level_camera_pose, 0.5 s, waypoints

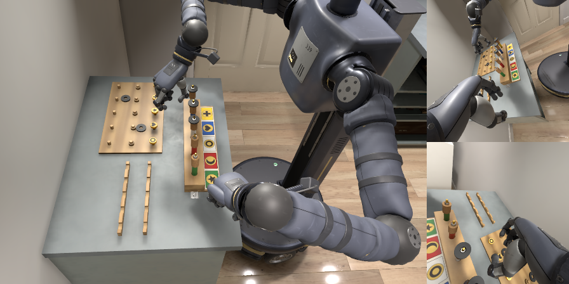R -69 683 689, 6 99 -11, -75 -3 -66, 27, tips 16 18 107, 16 76 108, 6 44 74, -10 40 66, -22 39 59. L 90 625 331, 0 100 0, 41 0 -91, 31, tips 15 -24 124, 24 -70 125, 6 -70 125, -10 -40 66, -21 -39 60. Base. Camera 829, 6 77 63, 100 -8 0
R483671422506599489425497434027t500500500i500500500m500500500r500500500l500500500 L523656333500600500541500409031t500500500i500500500m500500500r500500500l500500500 B500500500

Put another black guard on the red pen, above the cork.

R459693429502600499471499404027t500499500m500500499 L523656333500600500541500409030t501500500r500500499l501499499
